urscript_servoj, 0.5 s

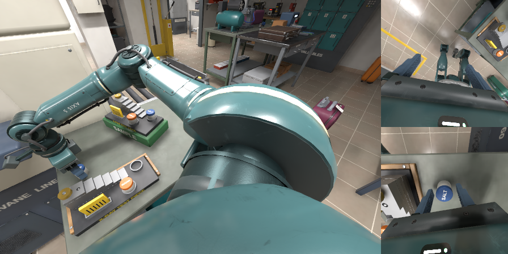R joints 96 27 -113 84 -83 71 158, 518 -138 33, 1 -1 -100, 97 -24 1, 55. L joints 131 50 -95 123 -53 98 -105, 307 173 296, 0 0 -100, 0 -100 0, 110. Torso joints 358. Base. Head -65 43. Camera 64 -75 471, 30 -66 -69, -91 -42 0
servoj([1.6794, 0.4752, -1.9696, 1.4605, -1.4434, 1.2402, 2.7595]) # right
rq_move(127) # right
servoj([2.2903, 0.8747, -1.6623, 2.1534, -0.9317, 1.7023, -1.8392]) # left
rq_move(0) # left
set_torso([0.358])
set_base([0.000, 0.000, 0.0000])
set_head([-1.1398, 0.7574])

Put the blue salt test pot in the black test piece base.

rq_move(192) # right
set_base([0.000, 0.000, -0.0002])
